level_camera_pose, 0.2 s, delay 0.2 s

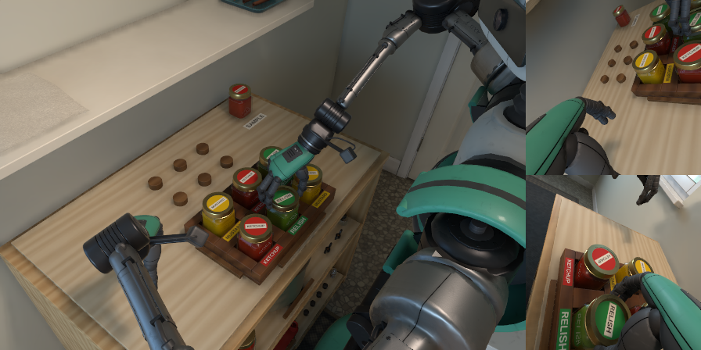R 80 689 651, 0 100 -1, -91 -1 -41, 67, tips 15 8 124, 23 90 126, 6 90 125, -10 43 56, -22 42 51. L -172 622 420, -1 100 0, 15 0 -99, 90, tips 15 6 124, 23 -99 125, 6 -99 126, -10 -40 66, -22 -39 60. Base. Camera 812, 3 69 72, 100 -4 0
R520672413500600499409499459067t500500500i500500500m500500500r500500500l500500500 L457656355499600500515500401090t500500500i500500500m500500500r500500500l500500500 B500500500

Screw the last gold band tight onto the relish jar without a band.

R520672413501600499402501482052t504535494i499484499m500484498l501499500 L457656355499600500515500401091r500500499
